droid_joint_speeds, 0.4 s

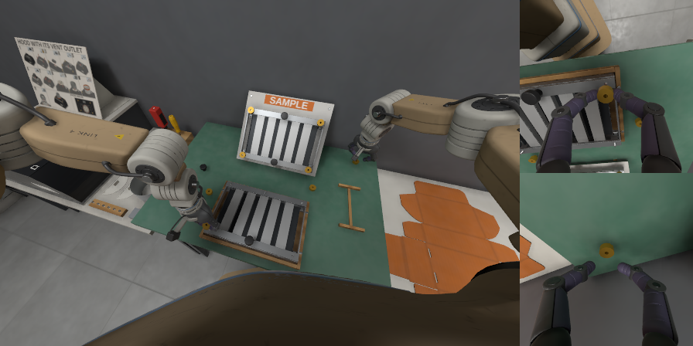R joints 81 36 -110 51 -58 -13 73, 522 -503 48, 23 -33 -91, 81 58 0, 33, tips 0 -25 146, 0 25 147. L joints 93 12 -112 114 -69 -7 71, 295 127 81, 0 0 -100, 50 87 0, 18, tips 0 17 145, 0 -18 146. Torso joints 606. Base. Camera 90 -12 606, 58 -8 -81, -14 -99 0

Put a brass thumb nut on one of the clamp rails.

[0.00, 0.00, 0.00, 0.00, 0.00, 0.00, 0.00, 0.73, 0.000, 0.000, 0.000, 0.000, 0.000, 0.000, -0.10, -0.01, -0.06, -0.07, 0.05, -0.10, -0.07, 0.97, 0.000, 0.000, 0.000, 0.000, 0.000, 0.000, 0.000, 0.000, 0.000, 0.000]
